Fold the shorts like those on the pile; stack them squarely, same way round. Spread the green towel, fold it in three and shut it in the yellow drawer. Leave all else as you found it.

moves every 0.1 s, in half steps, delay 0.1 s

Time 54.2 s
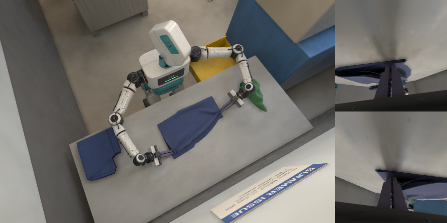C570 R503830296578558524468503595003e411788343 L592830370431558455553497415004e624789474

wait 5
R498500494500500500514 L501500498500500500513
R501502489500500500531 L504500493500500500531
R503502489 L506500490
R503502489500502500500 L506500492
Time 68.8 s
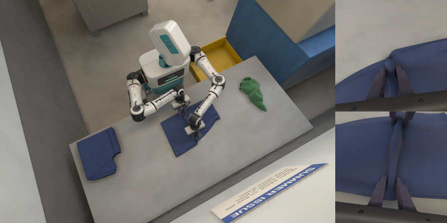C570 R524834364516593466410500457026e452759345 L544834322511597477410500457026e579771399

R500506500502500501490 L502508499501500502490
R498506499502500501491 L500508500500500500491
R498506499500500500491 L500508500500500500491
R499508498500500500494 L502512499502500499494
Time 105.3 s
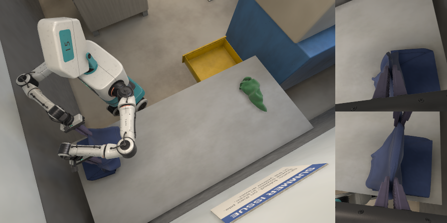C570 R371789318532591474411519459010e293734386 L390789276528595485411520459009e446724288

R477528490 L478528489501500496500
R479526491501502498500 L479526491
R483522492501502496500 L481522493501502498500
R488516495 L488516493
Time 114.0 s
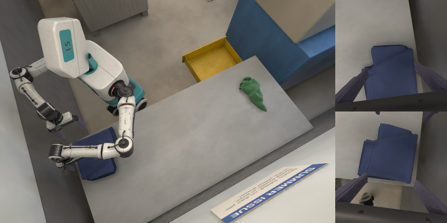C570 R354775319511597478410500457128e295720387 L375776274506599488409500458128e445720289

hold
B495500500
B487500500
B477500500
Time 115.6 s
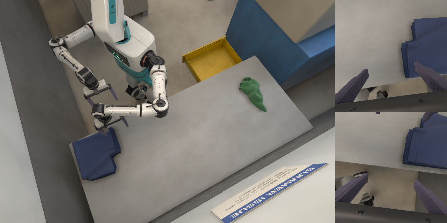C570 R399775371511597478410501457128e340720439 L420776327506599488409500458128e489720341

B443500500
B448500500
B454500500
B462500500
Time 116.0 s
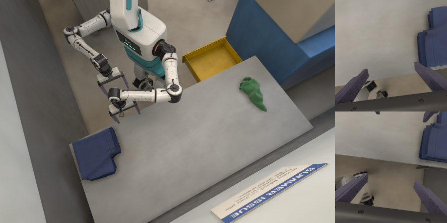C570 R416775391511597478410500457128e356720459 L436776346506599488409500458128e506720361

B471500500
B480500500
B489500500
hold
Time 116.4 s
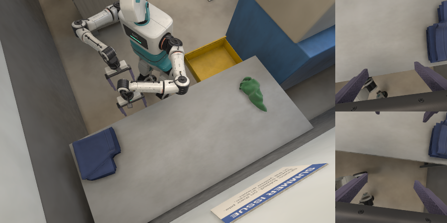C570 R425775401511597478410500457128e365720469 L445775356506599488409500458128e515720371

hold
hold
hold
hold
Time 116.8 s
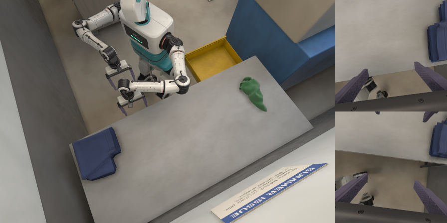C570 R425775401511597478410501457128e366720470 L446776357506599488409500458128e516720372

B500500502
B500500507
B500500515
B500500524
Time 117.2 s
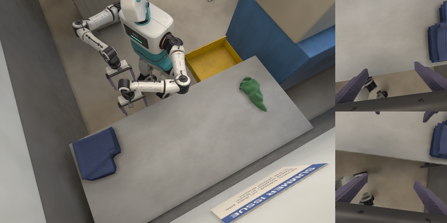C570 R425775401511597478410501456128e366720469 L446776357506599488410500457128e517720372

R502500499 L502500499 B500500533
B500500541
L502500499 B500500548
B500500555
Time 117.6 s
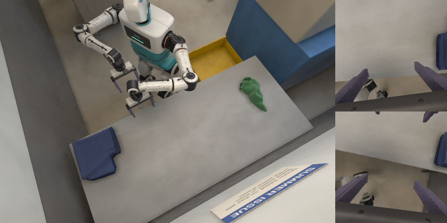C570 R435775397513597479415501448128e369720459 L460776355507599488414500449128e528720377

L502500499 B500500562
R502500499 B500500567
B500500571
B500500575
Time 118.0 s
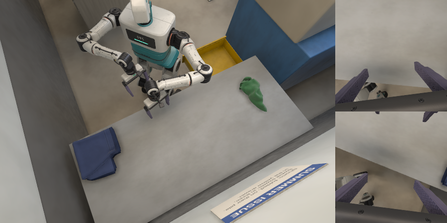C570 R454775392517597482426501433128e378720441 L487776355509599490425500434128e549720390

L501500502 B500500579
B500500581
B500500582
B500500581
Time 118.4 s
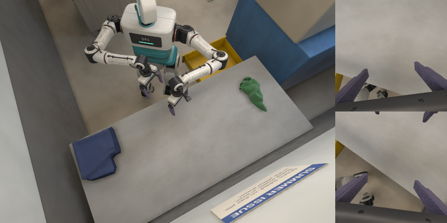C570 R476775391520597486441501419128e393720420 L515776362511599492440500420128e572720412

B500500581
B500500579
B500500577
B500500573
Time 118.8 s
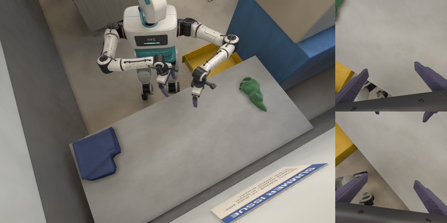C570 R504775397523597492466501406128e414720404 L550776379513599495465500406128e590720439

B500500569
B500500563
B500500557
B500500551
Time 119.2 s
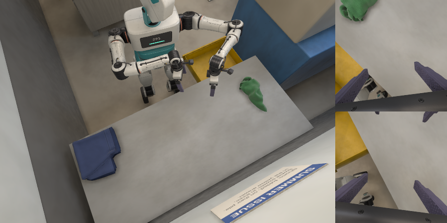C570 R524775406524597497486501401128e435720394 L573776399513599498485500401128e599720466

L499500498 B500500544
B500500536
B500500528
R498500499 B500500519
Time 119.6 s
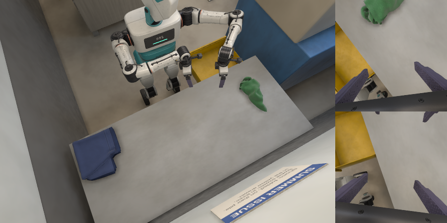C570 R536775414524597500500500400128e449720390 L585776414513599500499500400128e602720483

B500500510
L498500499 B503500503
R499500498 B514500500
B529500500
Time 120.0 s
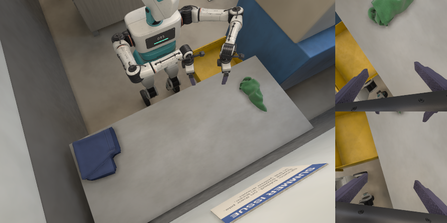C570 R539775417524597501504500400128e453720389 L588776418513599500503500400128e602720488

B543500500
B552500500
L501500498 B555500500
B552500500
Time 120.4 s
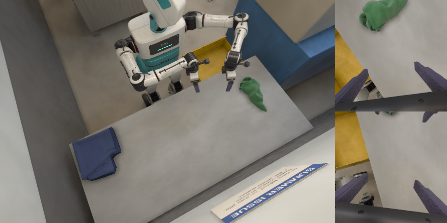C570 R546775401525597501504500400128e460720374 L595776402514599500503500400128e610720473

B545500499
B532500499
B516500500
hold
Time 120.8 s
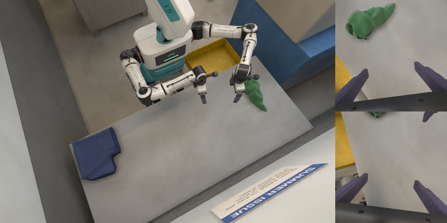C570 R555776382524597502503501400128e469720356 L604776384513599501502501400128e618720454

hold
hold
hold
hold
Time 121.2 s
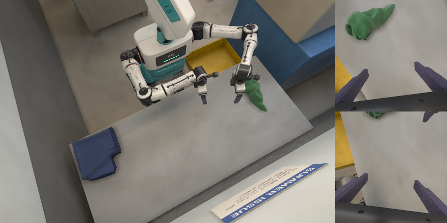C570 R555775383524597501504501400128e469720356 L604775384514599500502500400128e618720454

hold
L501500502
L510504506500504500500
L520508511500510500500
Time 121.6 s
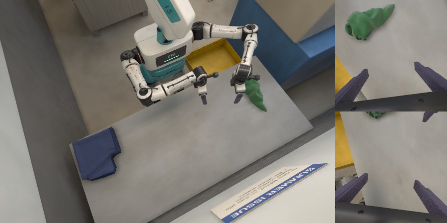C570 R555775382524597501504501400128e469720355 L605776384514599500502500400128e619720454

L530512521500516500500
L543516528500520500500
L553520534499524498500
L558522538499528498500
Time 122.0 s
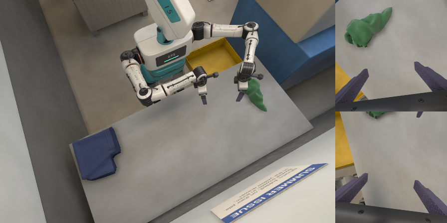C570 R555775382525597501504501400128e469720355 L612779389514599498489500401128e621723460

L561524542499530498500
L560524540499530498500
L560522540499530498500
L560522540500530500500
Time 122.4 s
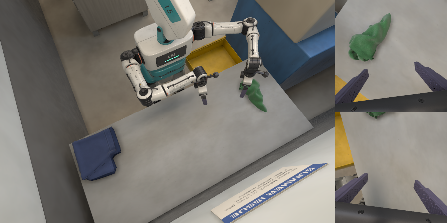C570 R555775382525597501504501400128e469720355 L625784397514599495467500406128e623728473

L560522540499530498500
L560524540499530498500
L560524540499530498500
L560524540499528498500
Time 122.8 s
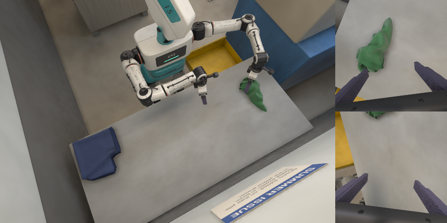C570 R555775382525597502504501400128e469720355 L639789406513599491446499416128e624732485

L560524540499528498500
L558522540499530498500
L553520535499528498500
L546518531499522498500
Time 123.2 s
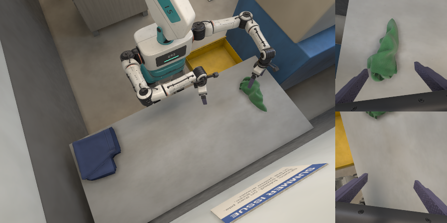C570 R555775382524597502504501400128e469720355 L651794415511599487429499430128e622735494

L535514524501516498500
L525508516501512498500
L512504507
L503502503500502500500
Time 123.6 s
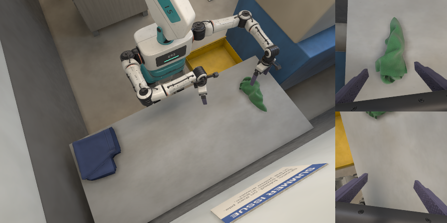C570 R555775382524597501504501400128e469720355 L658797420511598486421500439128e621736497

hold
hold
L498500501501502498500
L496502501500508494493
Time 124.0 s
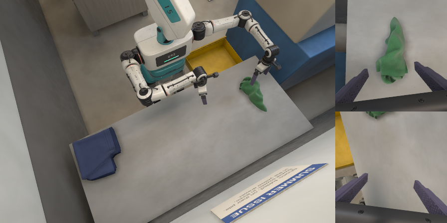C570 R555775382524597501504501400128e469720355 L658797420511598486421500439128e621737498

L495504503501514489500
L493506506503518487486
L491508506504522482500
L490510509505524480494
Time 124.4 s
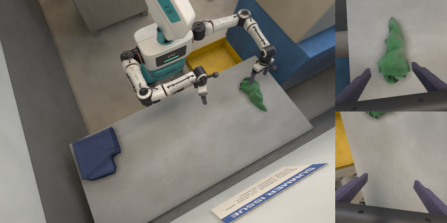C570 R555775382524597501504501400128e469720355 L657798421518597486415508449114e621737500

L490510509505526480500
L489508507505526480493
L489508507505526480500
L489508507505526480494
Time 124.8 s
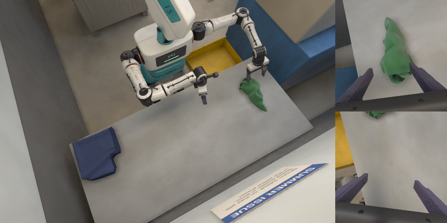C570 R555775382524597501504501400128e469720355 L655799422529595486409522464101e619738505

L491508506505526480500
L491508506503526481493
L489510507504526482500
L489510507506526482494e486508525
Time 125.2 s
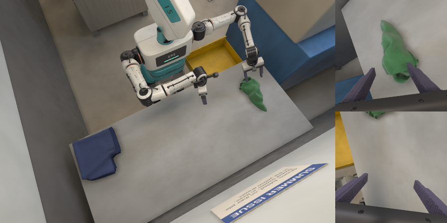C570 R555775382524597502504501400128e469720355 L653801424541589481409539486088e617739510

Re500500500 L489508507505526480500e488512524
L489506505505524480493
L489506505503524481500
L488510507505526480493
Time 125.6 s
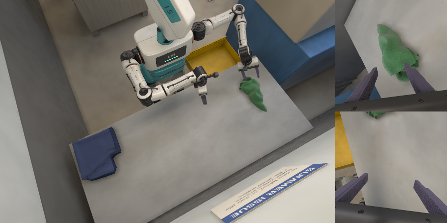C570 R555775382524597501504501400128e469720355 L650803425550583476415553505075e614740515

L489508507505526480500
L489508505505526480494
L489506505505526480500
L487508506505526480493
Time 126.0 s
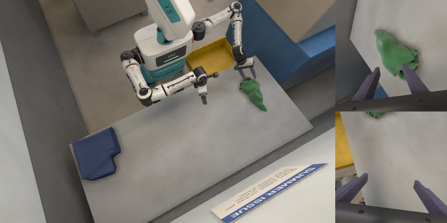C570 R555775382524597501504501400128e469720355 L648805426556577469425563521062e610741521

L487508506503526481500
L486506504503526481494
L487506506505526480500
Re500498500 L487508506505526480493e478502525
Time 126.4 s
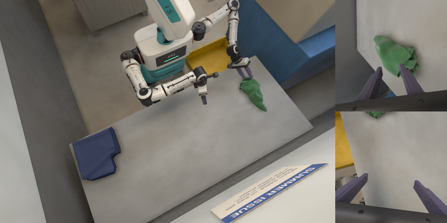C570 R555775382524597502504501400128e469720355 L645806427561568459444573538049e606740527

L485508504505526480500
L486506504503526481494
L485508504506526482500
L485508504505526480496
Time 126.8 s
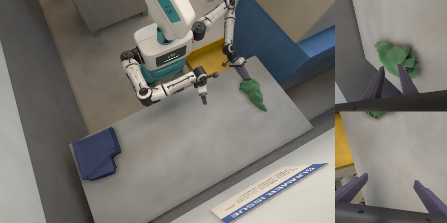C570 R555775382524597501504501400128e469720355 L642808429561560449464579550036e601739532

L486514504503526481500
L488522503503526481500
L490532501505526480500
L492538500505524480500
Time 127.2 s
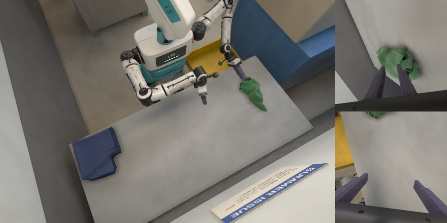C570 R555775382524597501504501400128e469720355 L639812429559553439487580558032e597739535

L490538501504522482500e505506497
L490532501504520484500e510500491
L494524500503516489500e511498489
L497516497502512493500e510498491
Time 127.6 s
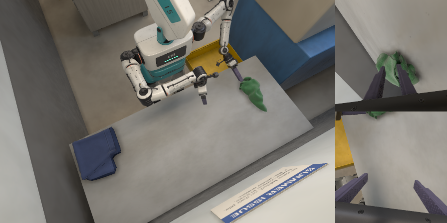C570 R555775382524597501504501400128e469720355 L637819429556548433505579561032e598741535

L498510501e504502493
L498502501499502498500e501500498
Le501500498
hold
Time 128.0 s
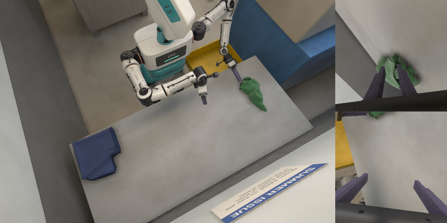C570 R555775382524597501504501400128e469720355 L636821429554547430512578561032e600740533

hold
L502502499
L503504497e511496489
L506508492e521492480
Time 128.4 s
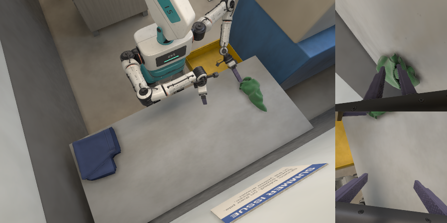C570 R555775382524597501504501400128e469720355 L637821429554547430512578561032e600740533

L508510492
L510512489502500499500
L510512489e524500473
L511512487e525496470
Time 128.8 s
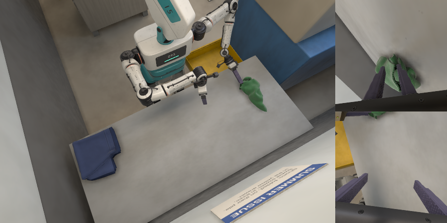C570 R555775382524597501504501400128e469720355 L639824427554547430512578561032e604740529

L511510487e522498473
L511504487
L510498485
L512494482
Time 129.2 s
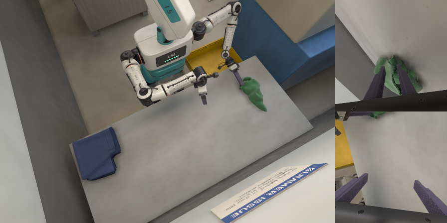C570 R555775382524597501504501400128e469720355 L641825424554547430512578562032e608739524

L512496482e514496484
L510496485e512496484
L509498487e510498489
L508498490e508500492
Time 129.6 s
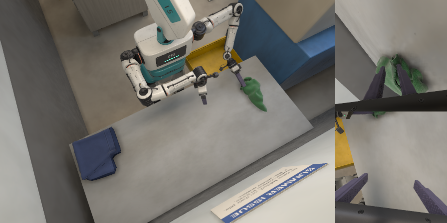C570 R555775382524597501504501400128e469720355 L643824421554547430512578562032e611739521

L504498493e507498494
Le503498495
hold
hold
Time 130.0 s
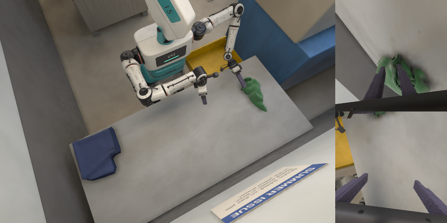C570 R555775382524597501504501400128e469720355 L644824419554547430512578562032e612739519

hold
hold
L500500500500498500468
hold
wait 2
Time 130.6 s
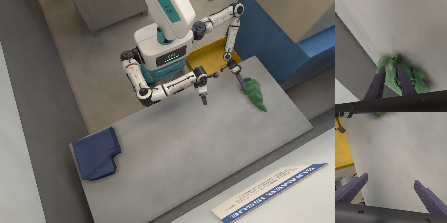C570 R555775382524597501504501400128e469720355 L644824419554547431511578562032e612739519

hold
hold
hold
hold
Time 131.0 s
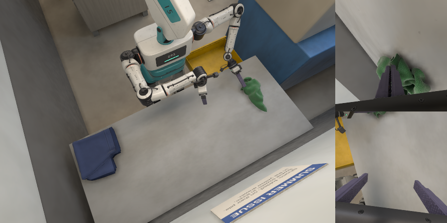C570 R555775382524597501504501400128e469720355 L644824419554547431511578562003e612739519

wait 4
L500494500
L498486499500502500500
L496476499
L492470500
L491462498
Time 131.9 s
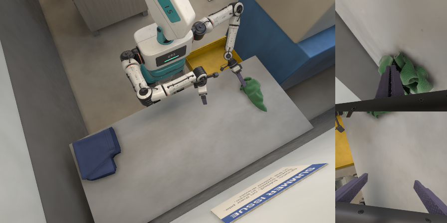C570 R555775382524597501504501400128e469720355 L644821419554547430512578562003e610738521

L489458497
L487458497
L485458498
L485458498
